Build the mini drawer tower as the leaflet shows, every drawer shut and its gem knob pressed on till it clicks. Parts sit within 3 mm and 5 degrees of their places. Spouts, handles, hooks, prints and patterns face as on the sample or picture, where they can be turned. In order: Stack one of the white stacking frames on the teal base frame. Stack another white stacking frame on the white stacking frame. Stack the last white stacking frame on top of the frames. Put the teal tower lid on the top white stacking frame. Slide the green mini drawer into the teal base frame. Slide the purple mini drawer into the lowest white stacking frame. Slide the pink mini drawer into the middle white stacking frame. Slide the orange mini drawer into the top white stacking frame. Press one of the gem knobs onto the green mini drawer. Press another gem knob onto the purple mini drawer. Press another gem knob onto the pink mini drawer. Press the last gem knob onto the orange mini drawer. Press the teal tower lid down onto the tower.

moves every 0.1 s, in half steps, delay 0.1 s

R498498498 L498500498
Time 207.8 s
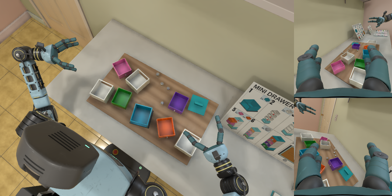C568 R553678297464507593585462536112t519434631i519566631m481566631r481434631e541645182 L415681383600507503502512401112t519566631i519434631m481434631r481566631e375722322

R500498502
R503498514500502498500
R507496534500508496500e521502517
R513492560500514492500e531504523
R516488583498520492500e544508536
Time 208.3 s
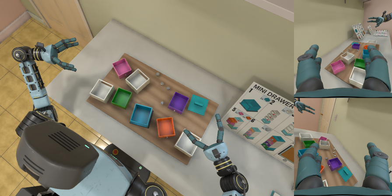C568 R554678299465507594585461535112t519434631i519566631m481566631r481434631e543645183 L415681383600507503502512401112t519566631i519434631m481434631r481566631e375722321

R518484601496526492500e554518548
R517482611494532494500e560528555
R517484611492536496500e563542561
R514488603486540503500
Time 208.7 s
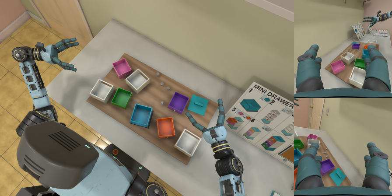C568 R557676316479511597587457524112t519434631i519566631m481566631r481434631e552648191 L415681383600507503502512401112t519566631i519434631m481434631r481566631e375722322

R516496585478542509500e553570564
R517504559471544515500e545584560
R515518529463540520500e534592553 Le500500502
R512528499457536526500e522594545
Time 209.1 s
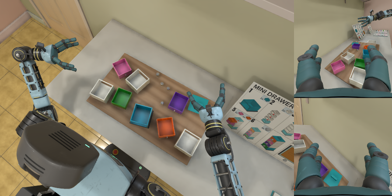C568 R560676333502522598593463507112t519434631i519566631m481566631r481434631e562659202 L415681383600507503502512401112t519566631i519434631m481434631r481566631e375722321

R509542470451528530500e510598536 L500498498
R504548444449522532500e497602528
R499552424449514532500e487598519
R494550414453508530500e480588511
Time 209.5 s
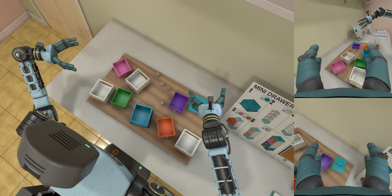C568 R562682330513549586598479497112t519434631i519566631m481566631r481434631e564675209 L415681383600507503502512401112t519566631i519434631m481434631r481566631e375722322

R492544414457502528500e480570505
R491536422465498524500e482552501
R491528436473498517500e486534499
R492518456482498511500e490520498
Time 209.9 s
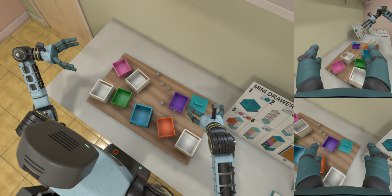C568 R562691315505571570600495498112t519434631i519566631m481566631r481434631e560689210 L415681383600507502502512401112t519566631i519434631m481434631r481566631e375722322

hold
hold
hold
hold
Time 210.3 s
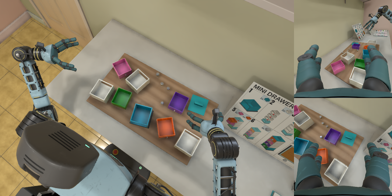C568 R561693310501576565600500499112t519434631i519566631m481566631r481434631e559692209 L415681383600507503502512401112t519566631i519434631m481434631r481566631e375722322

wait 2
R498498496
hold
R498498496
hold
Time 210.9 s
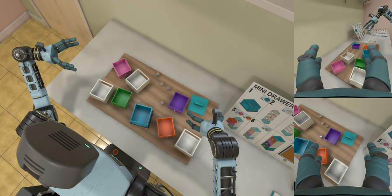C568 R561693310501577564600500499112t519434631i519566631m481566631r481434631e559692209 L415681383600507503502512401112t519566631i519434631m481434631r481566631e375722322

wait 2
L500494496496500496500
L504482496488500491500e496500496
L506468496477500481500e492500492
L508454496465500473500e489500488
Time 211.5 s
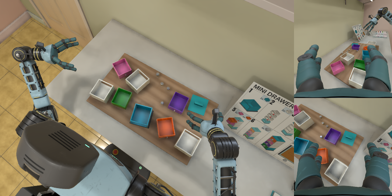C568 R561693310501577564600500499112t519434631i519566631m481566631r481434631e559692209 L416680383600505502502510400112t519566631i519434631m481434631r481566631e375722321

L508440494452502462500e489502486
L506426494438506455500e487502483
L500414494422512445500e483502479
L492404496407520436500e481502475
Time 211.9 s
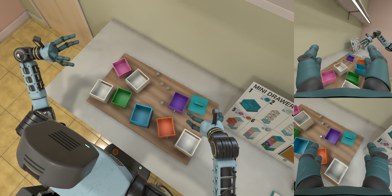C568 R561693310501576564600500499112t519434631i519566631m481566631r481434631e559692209 L417670382599485503500483401112t519566631i519434631m481434631r481566631e372722319

L478400503393530428500e479502471
L465402514379544421500e479500469
L451412530364558414500e477498467
L442430551354572404500e476498465
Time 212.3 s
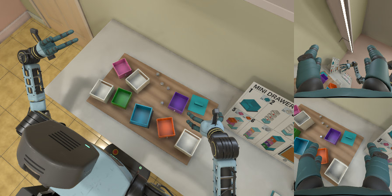C568 R561693310501577564600500499112t519434631i519566631m481566631r481434631e559692209 L414652383586450508468435431112t519566631i519434631m481434631r481566631e368722315

L437458571345584396500e474496463
L436494589339594389500
L444538604335600381500
L461584610330602371500
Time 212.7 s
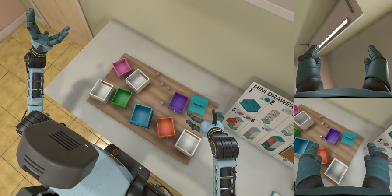C568 R561693310501576564600500499112t519434631i519566631m481566631r481434631e559692209 L403642395555424534417450523112t519566631i519434631m481434631r481566631e363721309

L484632605328598363500
L514672587324592357500
L549696564322580353500e477486483
L588698540320570358500e487486513
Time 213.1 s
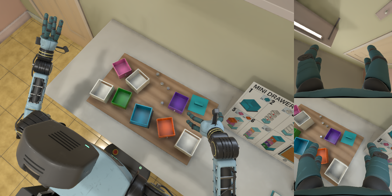C568 R561693310501576564600500499112t519434631i519566631m481566631r481434631e559692209 L398662414534449579456565561112t519566631i519434631m481434631r481566631e358718303

L623670521324556373500e498486554
L644620508338546403500e506476598
L638570496357536434500e509464624
L611532485376526461500e509448628
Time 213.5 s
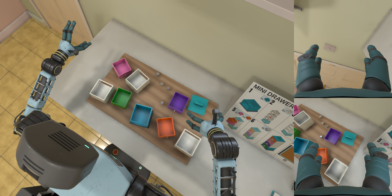C568 R561693310501576564600500499112t519434631i519566631m481566631r481434631e559692209 L417694421550509586537588469112t519566631i519434631m481434631r481566631e357716310

L577510475391516481500e507436616
L543496468406506494500e504430598
L516490463416498504500
L496486464428494509500
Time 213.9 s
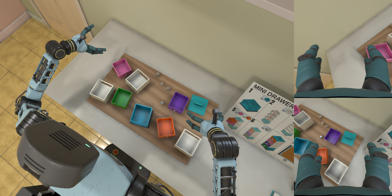C568 R561693310501576564600500499112t519434631i519566631m481566631r481434631e559692209 L434699417565549558543539419112t519566631i519434631m481434631r481566631e359707330

L487484467440492511500
L481482471454490510500
L481484477466492509500e497462524
L483488485476494507500e495470516
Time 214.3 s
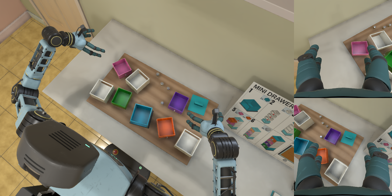C568 R561693310501576564600500499112t519434631i519566631m481566631r481434631e559692209 L433697411559571538546508412112t519566631i519434631m481434631r481566631e359697339

L490494490
hold
hold
hold
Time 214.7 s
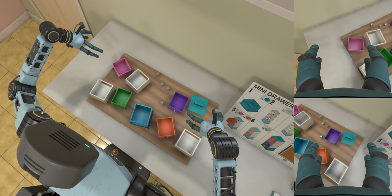C568 R561693310501577564600500499112t519434631i519566631m481566631r481434631e559692209 L431696409556577531549500413112t519566631i519434631m481434631r481566631e358693341

hold
hold
L498498496
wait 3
R500498498 L500496498
R500490498e502490502 L500490498e502492502
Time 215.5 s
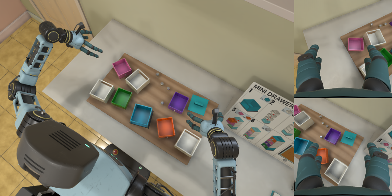C568 R561693310501576564600500499112t519434631i519566631m481566631r481434631e559692209 L431696409556577531549500413112t519566631i519434631m481434631r481566631e358693341

R500478498e502476502 L500476498e502478502
R498460498e502460502 L498460498e502462502
R498446496e504448502 L498444496e502450504
R498442496e504444504 L498442496e502448504
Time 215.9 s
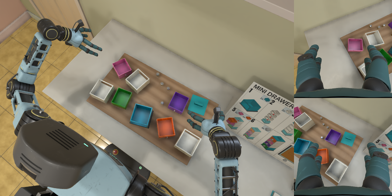C568 R561689310501577564600500499112t519434631i519566631m481566631r481434631e559688210 L431691409556577531549500413112t519566631i519434631m481434631r481566631e358690341

R500446498e504446502 L500446498e502450504
R500450498e502450502 L500450498e502452502
R500452498e500452502 L500452498e502452502
R500450498e500452502 L498450498e502452500
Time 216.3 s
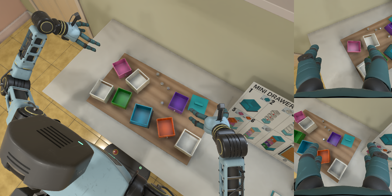C568 R561679310501577564600500499112t519434631i519566631m481566631r481434631e560679210 L431682409556577531549500413112t519566631i519434631m481434631r481566631e358681342

R498450498e500450502 L498450498e502450500
R498448498e500448502 L498448498e502448500
R498450498e500448500 L500450498e500448500
R500458496e498454498 L500458496e500454498
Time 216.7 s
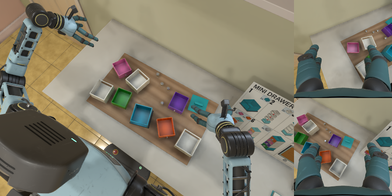C568 R561670310501577564600500499112t519434631i519566631m481566631r481434631e560670210 L431673409556577531549500413112t519566631i519434631m481434631r481566631e358672342

R500474496e496468498 L500474496e500466496
hold
L498496498
hold
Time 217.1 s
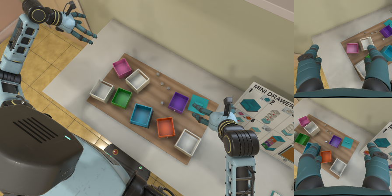C568 R561666310501577564600500499112t519434631i519566631m481566631r481434631e559664209 L431669409556577531548500413112t519566631i519434631m481434631r481566631e358666341

hold
hold
L508508492500498500500t500497500i500502500m500502500r500497500
L519520483500496500500t500492503i500512504m500512504r500488504
L537542472498494502500t500497500i500503500m500503500r500497500
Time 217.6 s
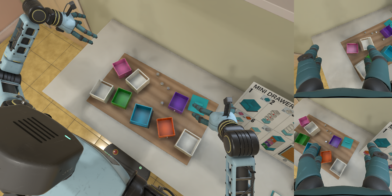C568 R561666310501576564600500499112t519434631i519566631m481566631r481434631e559665209 L432669408556577532549500413112t519564631i519435631m481435631r481564631e358666341

L552558462498492502500t500492502i500514503m500513503r500487503
L564572453498492504500t500502499i500497499m500497499r500503499
L572580447496490502500t500493501i500511502m500511502r500488502
L576582445496490502500t500504498i500494497m500494497r500506497
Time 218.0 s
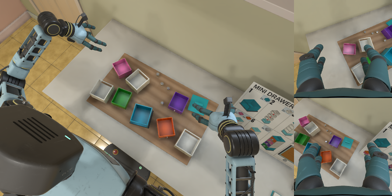C568 R561666310501577564600500499112t519434631i519566631m481566631r481434631e559664209 L441680402553578533553500415100t519559633i519443633m481443633r481557633e359670339

L576584445496490502500m500495498r500506498
L576584445498490504500
L576584445496490504500i500496499
L576584445496488504500
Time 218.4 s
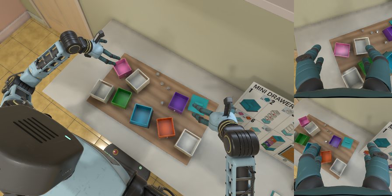C568 R561666310501577564600500499112t519434631i519566631m481566631r481434631e559664209 L455695393549580535559500419107t519562631i519439631m481439632r481561632e365678338

L576584445496488506500
L576584445496488506500
R498498498 L576582445496490506500
L572578449496490504500
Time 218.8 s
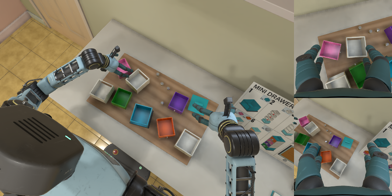C568 R561666310501577564600500499112t519434631i519566631m481566631r481434631e559664209 L469711384543583536565500424108t519562631i519438631m481438632r481562632e376687335

L564570453496492504500
L548556462496492504500
L535540472
L517522483
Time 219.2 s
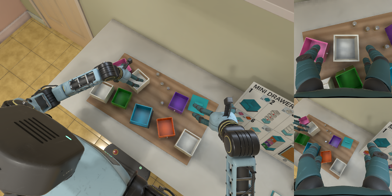C568 R561666309501577564600500499112t519434631i519566631m481566631r481434631e559664209 L480723376538585537569500427108t519562631i519438631m481438632r481562632e387693332

hold
hold
hold
hold
hold
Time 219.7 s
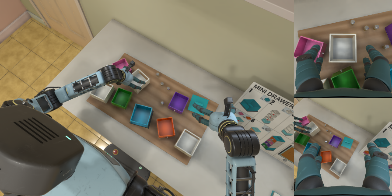C568 R561666310501576564600500499112t519434631i519566631m481566631r481434631e559664209 L481725375538585537569500428108t519562631i519438631m481438632r481562632e389694331

hold
L496498502
hold
hold
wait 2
